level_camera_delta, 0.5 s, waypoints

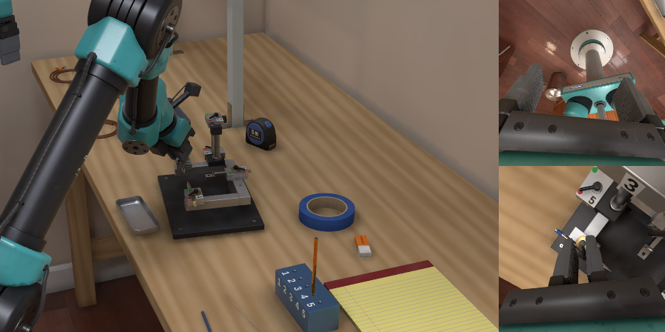R -140 754 1552, 31 82 49, 85 0 -53, 14. L -478 511 1474, 0 100 0, 82 0 -58, 94. Camera 1712, 0 45 89, 100 0 0

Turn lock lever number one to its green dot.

R502503502500500500486 L500500500
